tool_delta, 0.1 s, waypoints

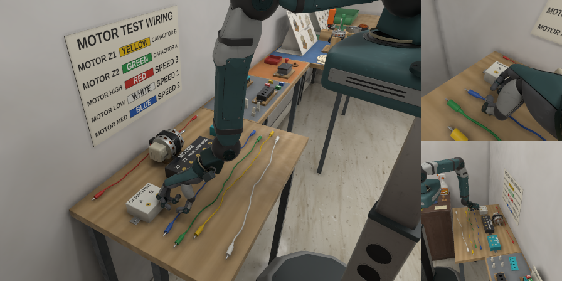R -102 624 570, -15 90 -41, -94 1 35, 7, tips 18 31 106, 18 63 107, 7 43 74. Camera 1492, 0 56 83, 100 0 0

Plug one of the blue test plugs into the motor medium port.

R502500503501500500499t500500499i500500500m499500501
